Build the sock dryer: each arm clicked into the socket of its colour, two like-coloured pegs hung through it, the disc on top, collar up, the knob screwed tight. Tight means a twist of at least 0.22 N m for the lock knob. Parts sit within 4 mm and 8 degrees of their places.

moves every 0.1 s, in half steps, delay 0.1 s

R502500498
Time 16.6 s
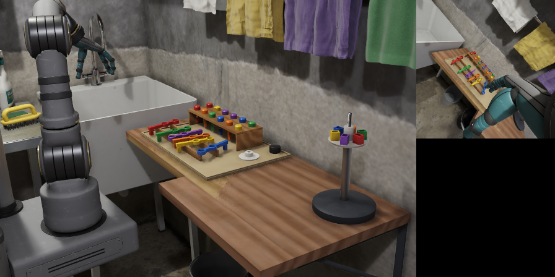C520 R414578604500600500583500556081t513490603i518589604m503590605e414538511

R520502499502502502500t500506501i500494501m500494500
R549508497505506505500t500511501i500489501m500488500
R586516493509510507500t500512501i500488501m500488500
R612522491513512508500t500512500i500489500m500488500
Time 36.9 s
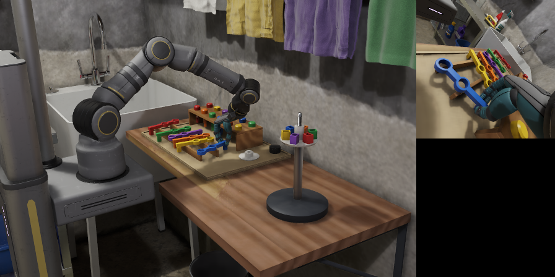C520 R508647639500600500429500571014t513526605i518552605m504553605e460566608

Rt500500499i500499500m500495500
Rt500501500i500498500m500499500
Rt501507498i500495498
Rt501513496i500492497m500499498
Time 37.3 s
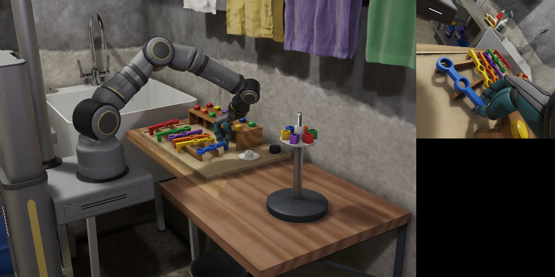C520 R508647639500600500429500571010t513527605i518550606m504549606e460566608

R500494500t501516495i499490496m500496498
R500472500e492492503
R503446496500502500500t502514495
R514426484500510500500
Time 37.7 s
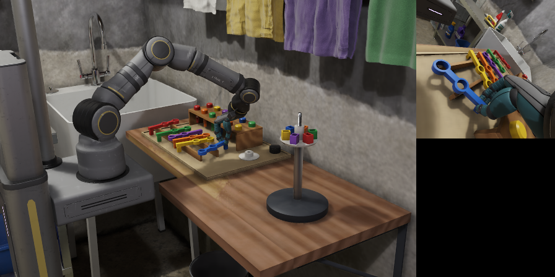C520 R508646639500600500429500571008t512529604i517549605m503550605e460566608

R531422468500522500500
R547430450500532500500
R557442437500540502500
R560450431500544502500
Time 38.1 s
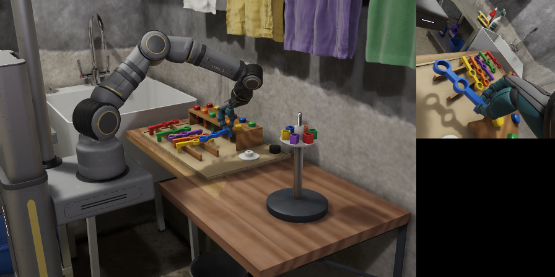C520 R512633634500600500437500578008t512529604i517549605m503550605e458561604

R562452432500546500500e512494471
R562452432500546500500e512496473
R564452432500546500500
R564452432500544500500
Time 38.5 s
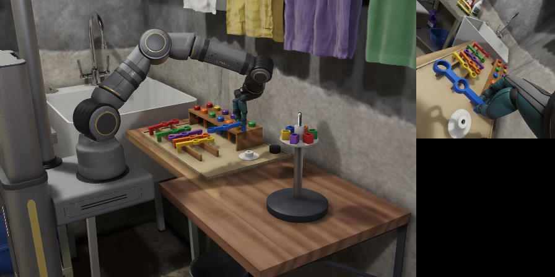C520 R523625623500600500461500592008t512529604i517549605m503550605e461559599

R562454432500544500500
R560454431500544500500
R560454431500546500500
R558454431500546500500
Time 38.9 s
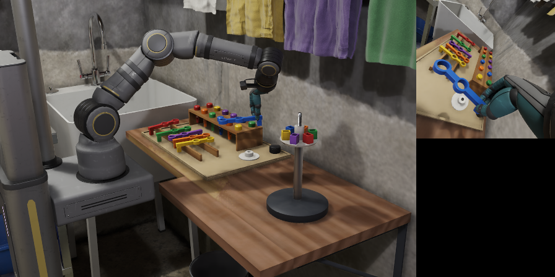C520 R534616611500600500488500599008t512529604i517549605m503550605e464559593

R556454431500546498500
R552454428500546498500
R548454426498546500500e513506476
R543454423500544500500e513506476
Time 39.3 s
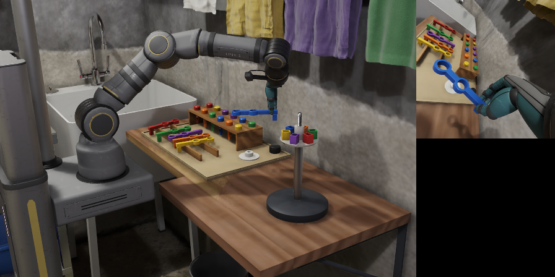C520 R544608598500600500516500599008t512529604i517549605m503550605e467560587

R538456424500544500500
R533456422500544498500
R527456419500546500500
R518458414500546500500
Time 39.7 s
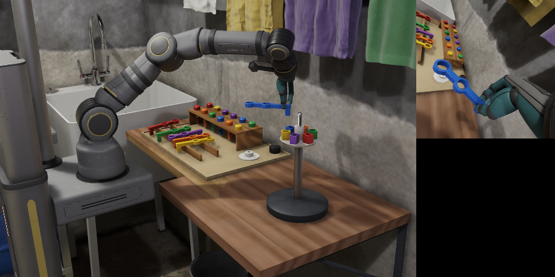C520 R551600585500600500542500591008t512529604i517549605m503550605e469561582

R508460408500546500500
R493460404500544500500
R481462399498544500500
R472464395498546500500
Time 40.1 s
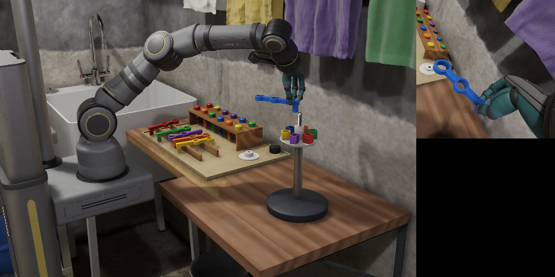C520 R553593569500600500566500575008t512529604i517549605m503550605e468559578

R470470397500544500500e477478491
R475496416500536500500
R481520443500524500500
R492526471
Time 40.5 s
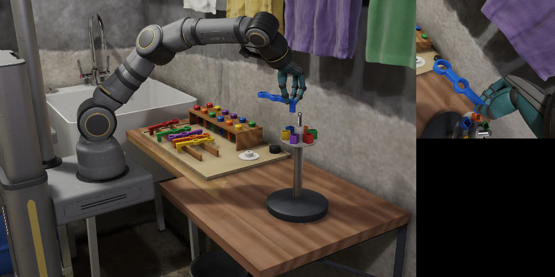C520 R548588551500600501583500555008t512529604i517549605m503550605e464554576

hold
R500504498498502500500
R500500500
hold
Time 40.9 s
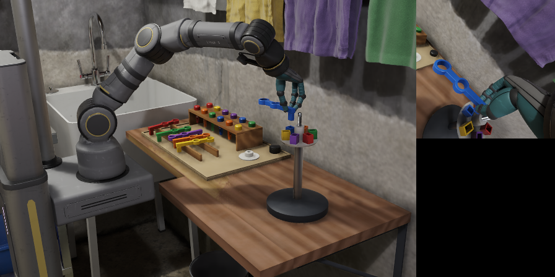C520 R547592547500600500586500551008t512529604i517549605m503550605e463554576

R500502500
R502508502502500500500
R501516504506500499500
R501522504506500497500
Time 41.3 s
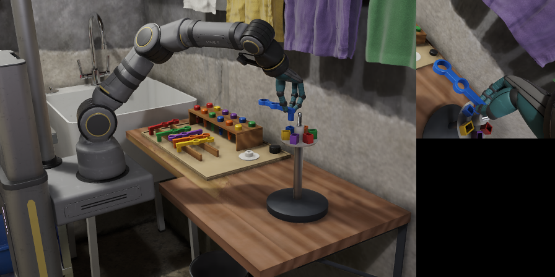C520 R547592547500600500586500551008t512529604i517549605m503550605e463554576

R501524504506500497500
R501528504
R502530502t501513496m500495498
R500522500
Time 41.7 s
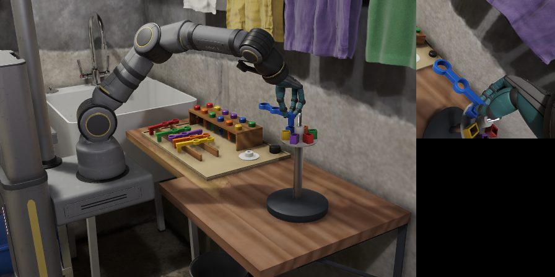C520 R547596548502600504586497550008t512529604i517549605m503550605e463553576

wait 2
R500500500
hold
Rt501510497i500493498m500497499
R502506500t500503499i500498499m500499499
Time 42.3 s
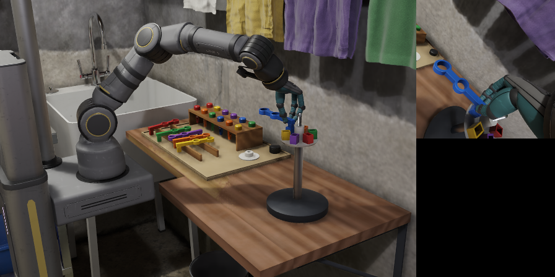C520 R547599548502600504586497550008t512529604i517549605m503549605e463554577

R502512500t500499500i500501500m500501500
R500514500t500499500i500501500m500501500
R500508500t500498500i500502500m500502500
R500500500t500498500i500502500m500503500
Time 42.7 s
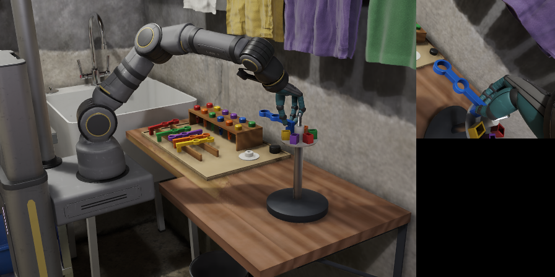C520 R547601548502600504586497550011t512527605i517550606m503550605e463554577

R500494500502500500500t500496500i500505500m500504500
R500482500i500504500
R502470500
R510470499501500494500t501500500
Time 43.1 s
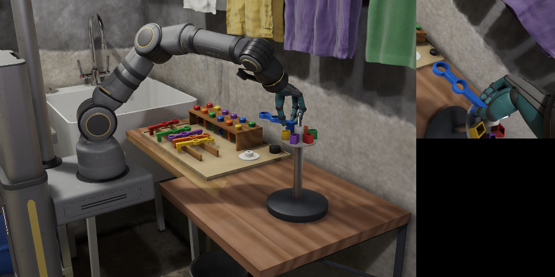C520 R547600548502600505586496550018t512524605i517554606m503554605e463554577

R516480498502502488500
R520492499504500486500
R520500499504500486500
R514510498
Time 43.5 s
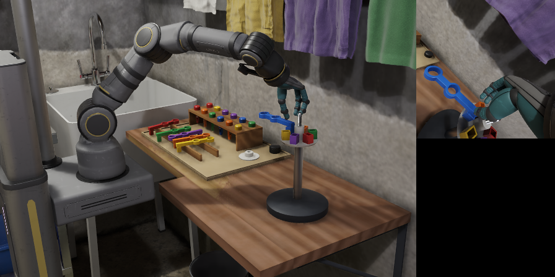C520 R550596548507600506586491550019t513524605i517555606m503555605e463553576

R508516501
R502522500500500498500
R500524500e503506508
R500530502t500499500
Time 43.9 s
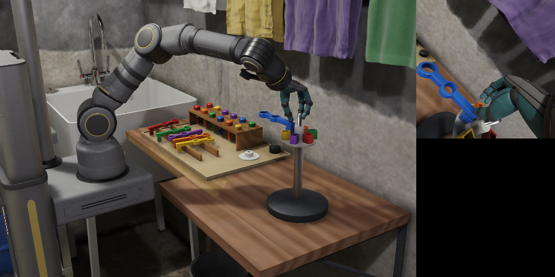C520 R552598548511599507586487550018t513524605i517555606m503555605e463554575

R504534503
R506534503t500496501
Rt500494502
Rt500493502
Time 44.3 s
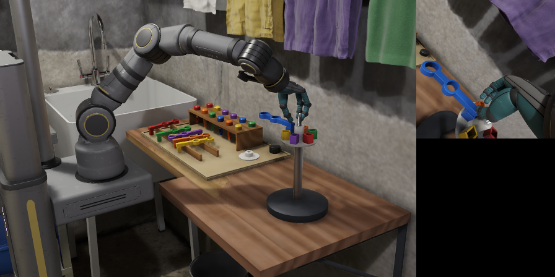C520 R551599547511599506586487550015t512528603i517555606m503555605e463554576

R509528505t501492503
R509518505t501491503
R507504505t501491503
R506492503t501491503
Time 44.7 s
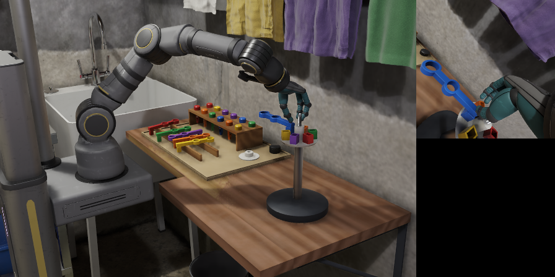C520 R551598547511599506586487550016t512527603i517555606m503555605e463554576

R504484501t502492502
R500482498t502493502
Rt501500500
Rt500504499
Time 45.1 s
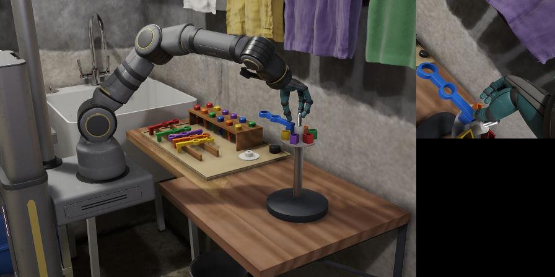C520 R552596548511599507586487550025t513518606i517555606m503555605e463554575

Rt499506499
Rt499504499
R500496502
R497474506
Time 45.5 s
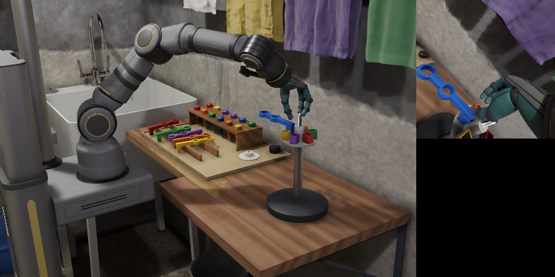C520 R552596548511599507586487550020t513523605i517555606m503555605e463554575

R488454517500494500500
R464456544498482500500
R438472570498470502500
R421492592497460504500e431456529
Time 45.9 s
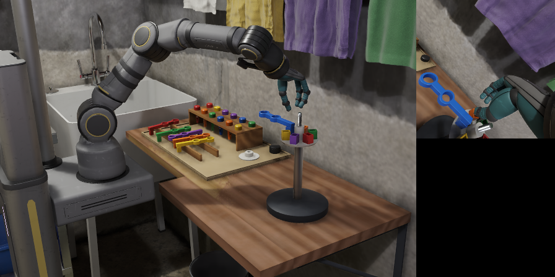C520 R549590550511599507584487553019t513524605i517555606m503555605e460552576

R416502598497456504500e426460522
R414516599497456504500e423462514
R414526599497456504500
R416536598497456504500
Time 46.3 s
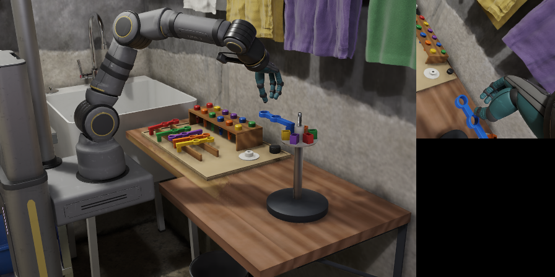C520 R535590567508599507568489572019t513524605i517555606m503555605e447544580

R418544596497456504500
R419548594497458504500
R419552592496460503500
R421554592496460503500
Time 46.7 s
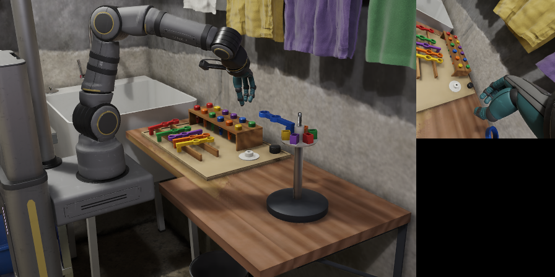C520 R520597584505600507547491588019t513524605i517555606m503555605e434539576

R423556591496460503500
R423560591497460504500
R423560589498460502500
R423562589498460502500
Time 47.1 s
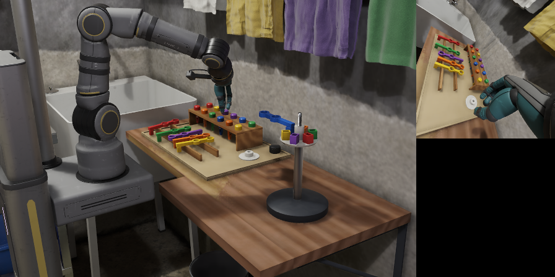C520 R506607600502600505524495597019t513524605i517555606m503555605e427538571

R423562589496460501500
R423564589496462501500
R423564589496462499500
R424562587498462500500
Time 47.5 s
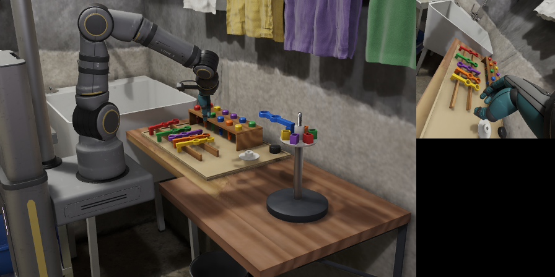C520 R492618616500600503500497600019t513524605i517555606m503555605e427538572

R426564587498462500500
R426564585498462500500
R431566579498464500500
R450570558498474500500
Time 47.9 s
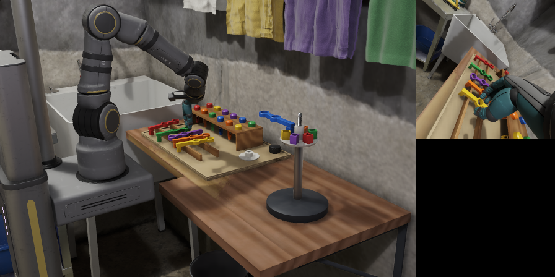C520 R478630632500600501477499597019t513524605i517555606m503555605e429538579

R469568534500484500500e517518567
R488548515e512514546
R497524504500498500500
hold
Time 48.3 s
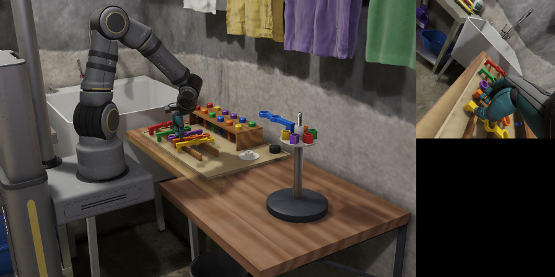C520 R471642640500600500465500594019t513524605i517555606m503555605e432541591

R502500498
hold
R500500500
R500508500
R500520500
R502528498
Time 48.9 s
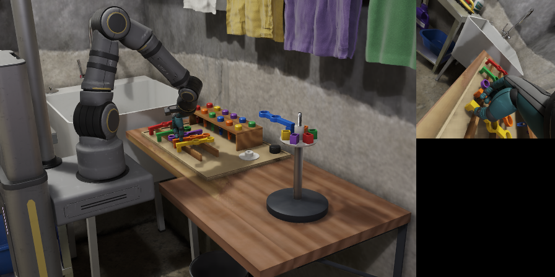C520 R471642640500600500465500594019t513524605i517555606m503555605e432542591

R502528498
R502518498502500500500
hold
hold
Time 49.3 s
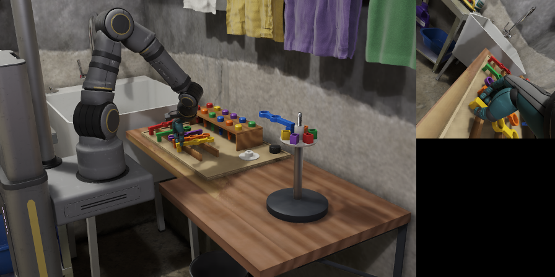C520 R471647639500600500465500594019t513524605i517555606m503555605e434543595

R500500500
hold
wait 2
Rt500505500i500494500m500495500
hold
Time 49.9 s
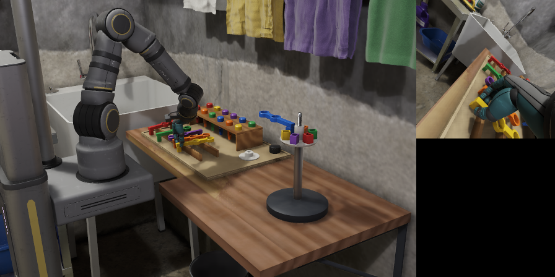C520 R471647640500600500465500594019t513524605i517555606m503555605e434543595

Rt500506500i500493500m500495500
Rt500505500i500493500m500495500
Rt500502499i500498499m501499499
Rt501507498i500495498m501498499
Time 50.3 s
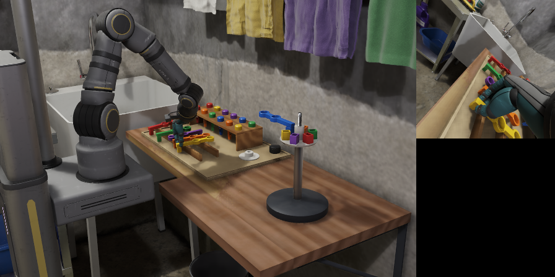C520 R471647640500600501465500594009t513527605i517549607m503549606e434543595

Rt501513495i500493496m501497498
Rt501515494i500491496m500496498
R502484498t501514495
R502458500t501514495i499490497m500495498
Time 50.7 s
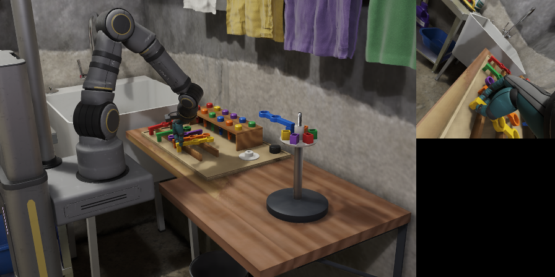C520 R471647640500600500465500594008t513529604i518548605m504550605e434543595

R505434493500506500500
R515426480500518500500
R525434467500532500500
R530450458500540502500
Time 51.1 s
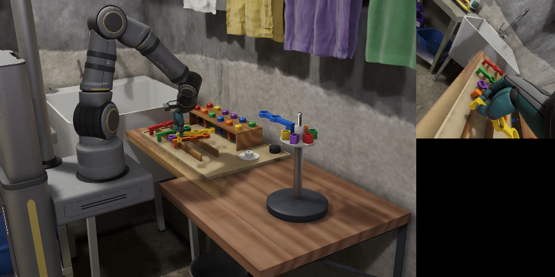C520 R472637638500600501471500596008t513529604i518548606m504550605e431540587

R532462454500544502500
R535468452500546500500
R535468452500548500500
R535468452500548500500
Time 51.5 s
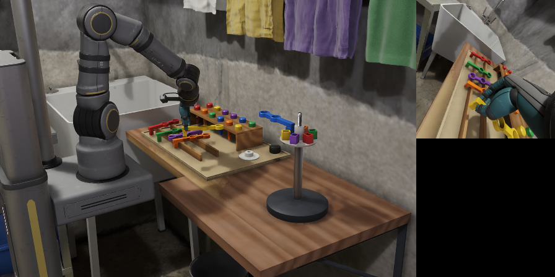C520 R478630630500600501498499600008t513529604i518548606m504550605e427538574

R535468452500546500500
R534470454498546500500
R534470454498546500500t502514496
R534468454498546500500
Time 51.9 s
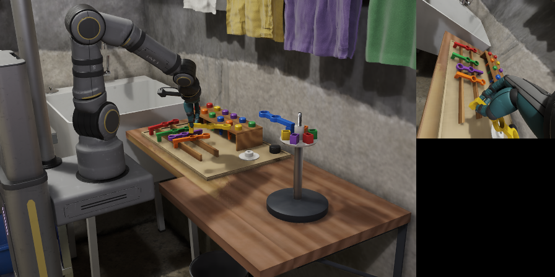C520 R484624621500600500526500596008t513529604i518548606m504550605e422538563

R535468452500546500500
R535468452500546500500
R535468452500548500500
R534468454500548500500
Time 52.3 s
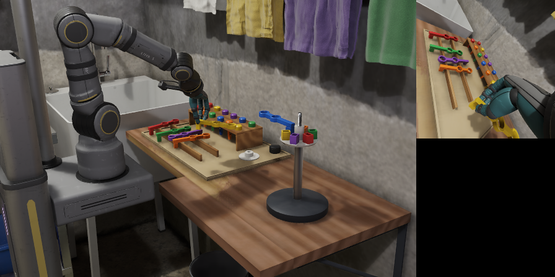C520 R490618613500600500552500585008t513529605i518548606m504549605e415539558

R534470454500548500500
R536470454500546500500
R537470452500546500500
R535468452498546500500
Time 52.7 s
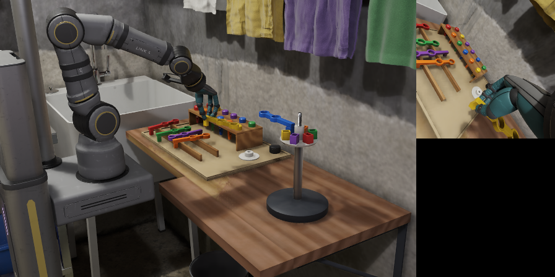C520 R496613605500600501575500567008t513529605i518548606m504549605e410539559

R535470452498546500500
R534470454500548500500
R534470454500548500500
R534472454500546500500
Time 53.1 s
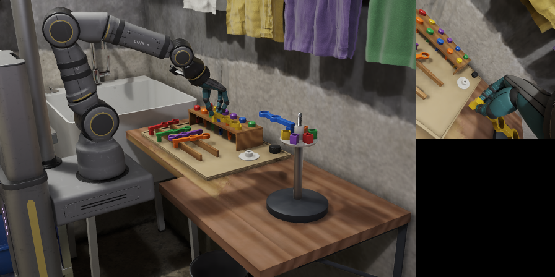C520 R502608596500600500591500542008t513529605i518548606m504549605e407539562

R534472454500546500500
R535472452500546500500t503514495
R535472452500548500500
R535472452498548500500
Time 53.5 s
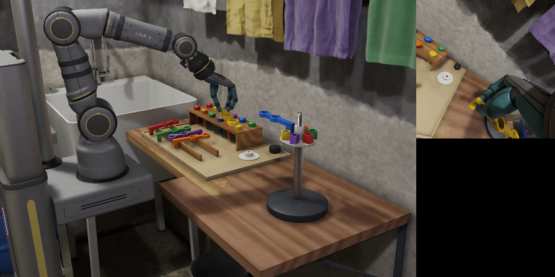C520 R508602588500600501599500515008t513529605i518548606m504549605e407539567

R537474452498546500500
R537476452500546500500
R534476454500546500500
R535476452500548500500
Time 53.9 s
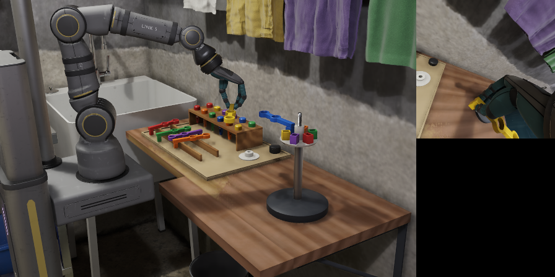C520 R514598579500600500599500486007t514529605i518549606m504549605e410538571

R535478452498548500500
R535478452500546500500
R535480452500546500500
R534480454500546500500
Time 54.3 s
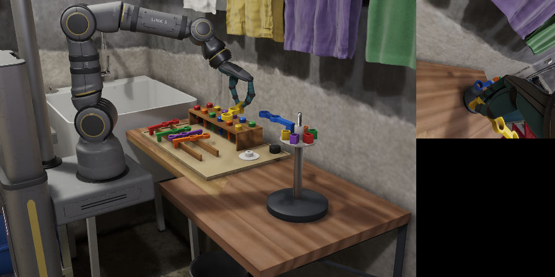C520 R520594571500600500591500459007t514529605i518549606m504549605e416537572

R534482454498548500500
R534484454498546500500
R535486452498546500500
R535488452500546500500
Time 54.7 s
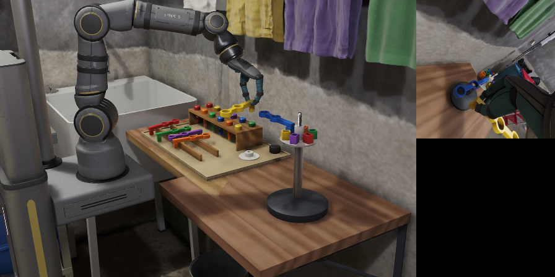C520 R526591563500600500576500434007t514529605i518549606m504549605e425537572

R535490452500546500500
R534494454500546500500
R534498454498546500500
R534500454498548500500
